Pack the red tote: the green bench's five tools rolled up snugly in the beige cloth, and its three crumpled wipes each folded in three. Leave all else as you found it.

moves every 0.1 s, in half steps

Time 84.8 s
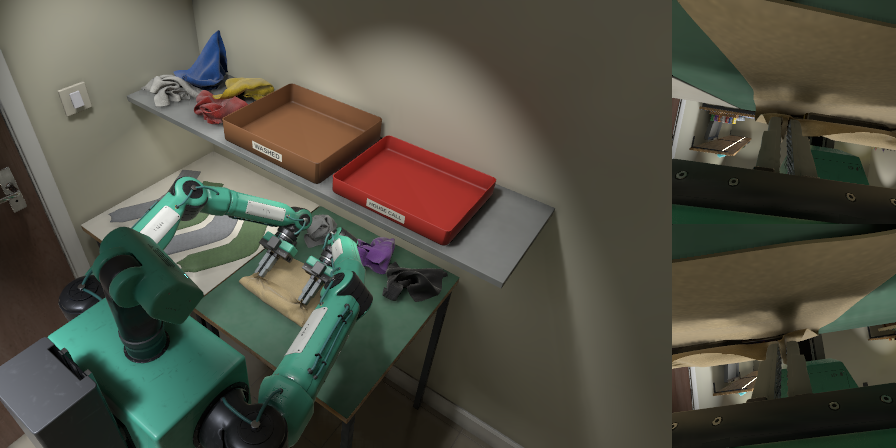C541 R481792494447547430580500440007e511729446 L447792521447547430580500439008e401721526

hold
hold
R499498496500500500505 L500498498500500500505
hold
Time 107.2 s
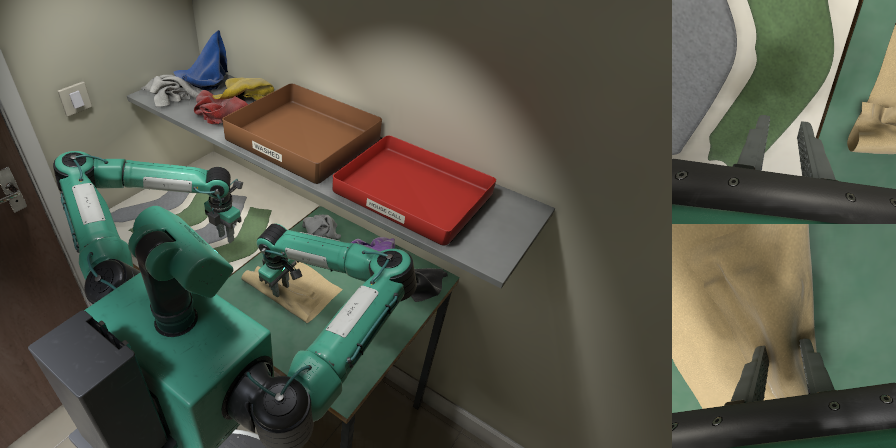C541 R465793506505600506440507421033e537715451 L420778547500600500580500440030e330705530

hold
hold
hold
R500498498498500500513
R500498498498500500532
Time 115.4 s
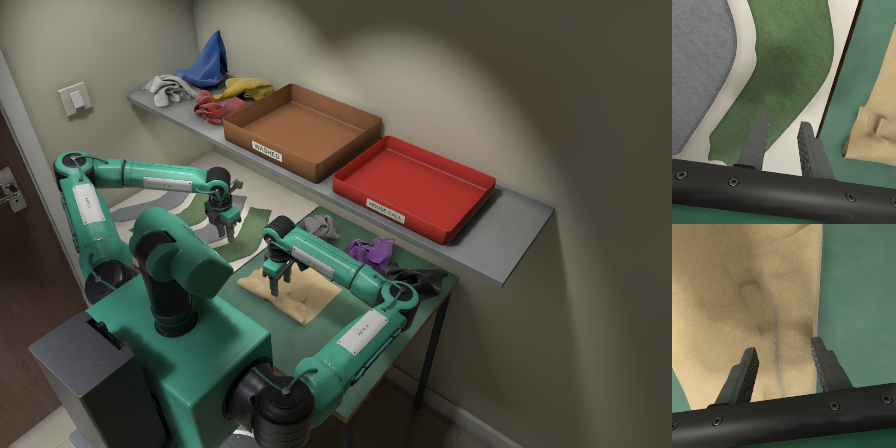C541 R466786503497600497454496412051e541738447 L420778547500600500580500440030e330705530

R528498506495472505500
R523498503497476503500
R515498501499486502500
R504498499500494500500
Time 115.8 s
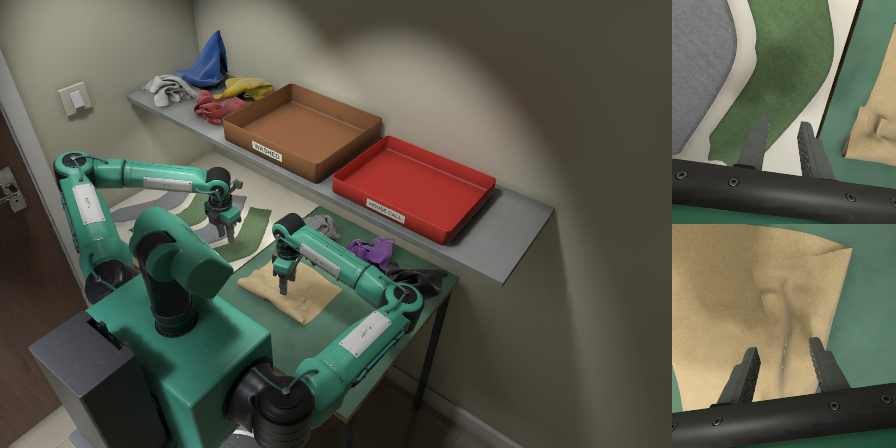C541 R470786504495600494467493406051e543737446 L420778547500600500580500440030e330705530

hold
hold
hold
Le501518504
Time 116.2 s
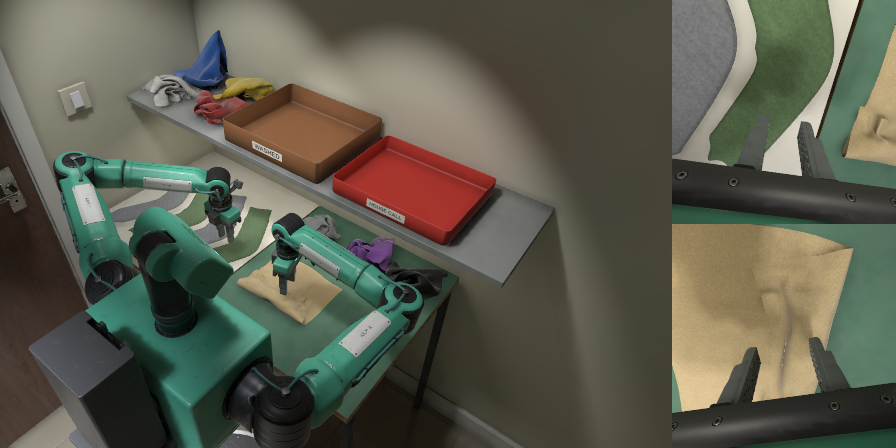C541 R470786504496600494467493406051e543737446 L420778547500600500580500439030e330705530

Le497534505
Le497538505
Le499536504
Le501534504
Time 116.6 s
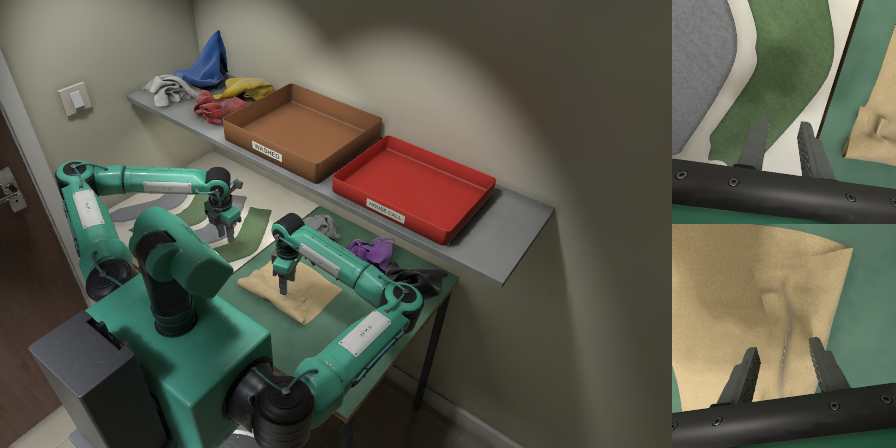C541 R470786504496600494467493406051e543737446 L420778547500600500580500439030e329713530

Le501536504
Le499532502
Le499532502
Le501536504
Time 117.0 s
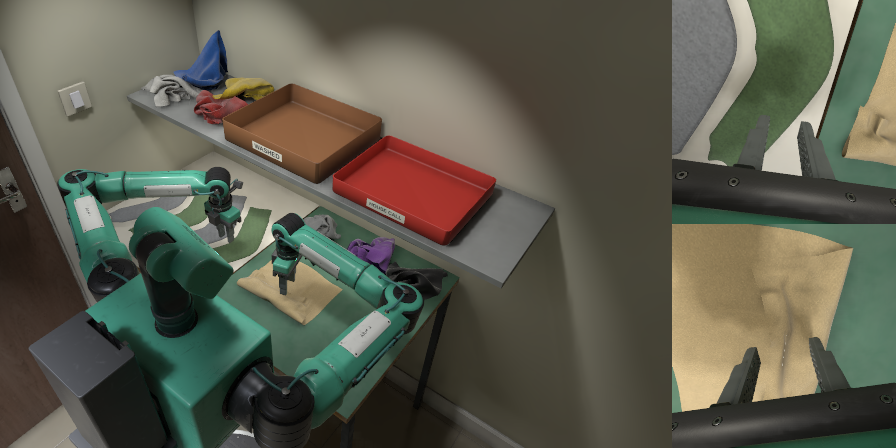C541 R470786504496600494467493406051e543737446 L420778547500600500580500439030e328720531

Re500500500 L500498498e502532501
Re500502500 Le502532501
Le504534501
Re498508500 Le504534501
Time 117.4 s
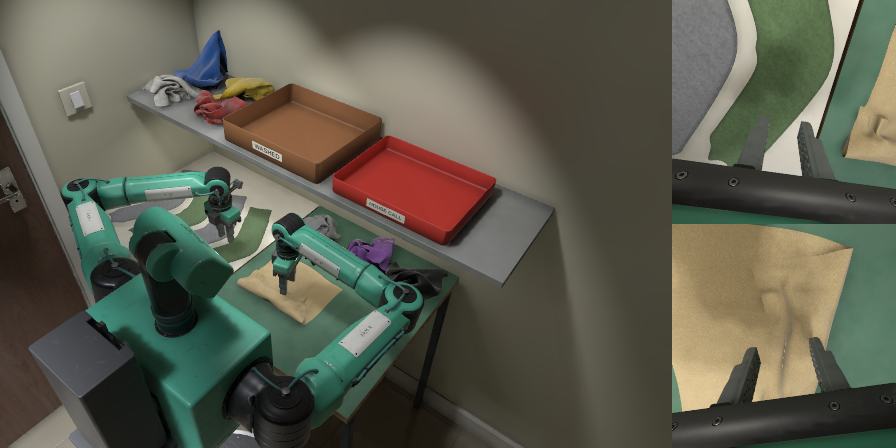C541 R470786504496600495467494406051e543737446 L420778547500600500580500439030e328727531

Le504532501
Le506534501
Le508538500
Le508536500
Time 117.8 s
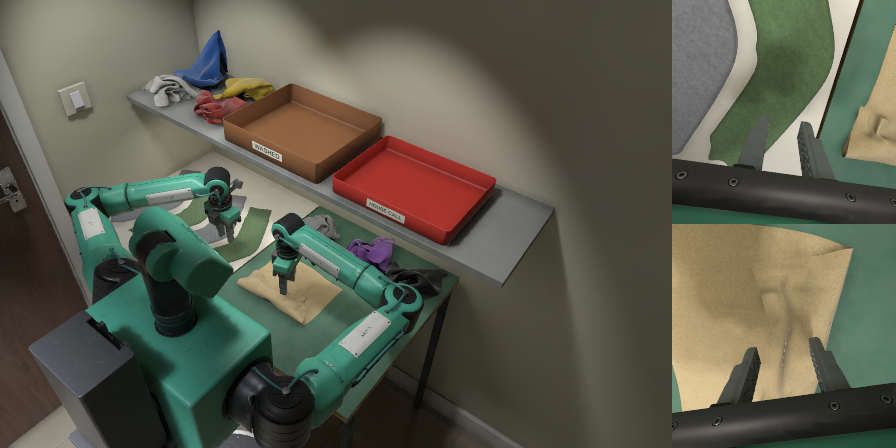C541 R470786504496600494467494406051e543738446 L420778547500600500580500439030e329734530

hold
hold
L500496498
hold
hold
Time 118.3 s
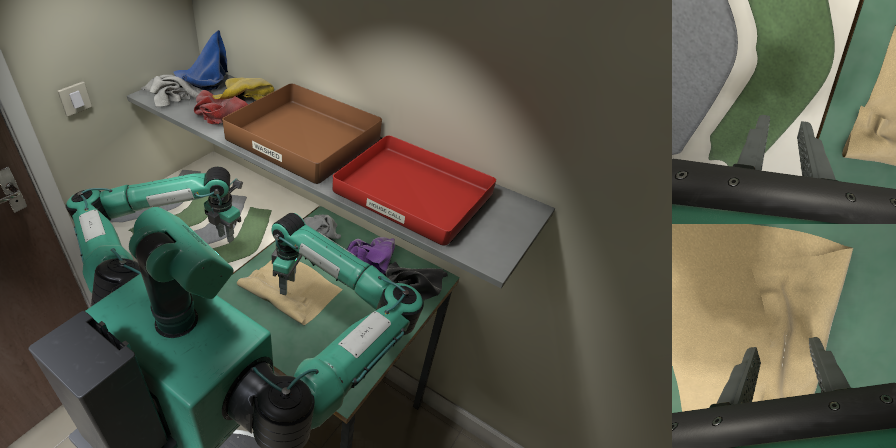C541 R470786504496600494467493406051e543738446 L420778547500600500580500439030e329737530

R509498496500492502497 L509506494499500502500
R517498494499484504500 L516516490497500503503
R521500493499480504500 L522520489495500503500
R523500495499478504500 L524520490495500505500
